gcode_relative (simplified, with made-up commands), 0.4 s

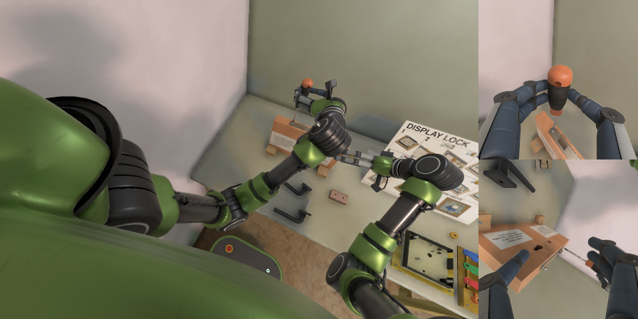R 548 -138 232, 6 91 -41, -47 39 79, 90, tips 0 -54 145, 12 53 147, -12 53 146. L 633 64 371, 67 68 -30, 71 -70 0, 25, tips 0 21 144, 12 -21 146, -12 -21 146. Base. Camera 93 28 825, 43 22 -88, 46 -89 0

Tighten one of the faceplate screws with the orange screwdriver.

T1 G91 G1 X-0.3 Y0.1 Z0.2 A0.0 B0.0 C0.0 S89.5
T2 G91 G1 X-0.5 Y-0.2 Z0.8 A0.0 B0.2 C0.0 S10.6
